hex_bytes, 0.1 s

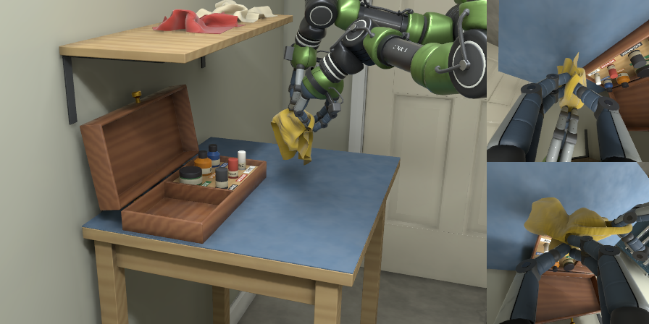R 122 355 1421, -16 96 -23, 19 -20 -96, 0, tips 0 -5 142, 12 8 146, -12 8 145. L 153 371 1323, -10 86 49, -98 0 -20, 0, tips 0 8 146, 12 -4 147, -12 -4 148. Base. Camera 559, 0 33 94, 100 0 0

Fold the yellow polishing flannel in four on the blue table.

800800800800800800FFF8008008008008008008008008008028057F8800800800FFF800800800800800800800800800800800800
